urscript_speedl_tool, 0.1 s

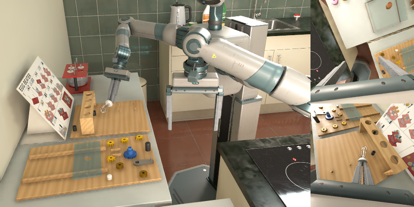R -236 682 1370, -23 81 -55, -93 -1 37, 7. L 109 479 787, 0 100 0, -100 0 5, 128. Base. Camera 743, -1 46 89, 100 1 0

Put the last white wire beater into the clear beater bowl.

speedl(in_tool([0.051, 0.063, -0.145, -0.12, -0.56, -0.25]), a=5) # right
rq_move(255) # right
speedl(in_tool([0.000, 0.000, 0.000, 0.00, 0.00, 0.00]), a=5) # left
rq_move(0) # left
set_base([0.000, 0.000, 0.00])
